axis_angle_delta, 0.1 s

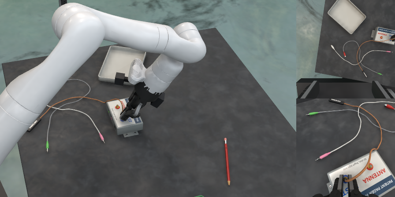R 540 -226 911, -40 30 -87, 60 80 1, 7. L 458 39 1180, 0 0 -100, 0 -100 0, 85. Camera 36 -1129 1903, 40 63 -67, 86 -51 4

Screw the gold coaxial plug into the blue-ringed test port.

right position: -0.2 -0.1 0.0; rotation: -0.01 0.02 -1.00 13.5; gripper: 0.5
left position: 0.0 0.0 0.0
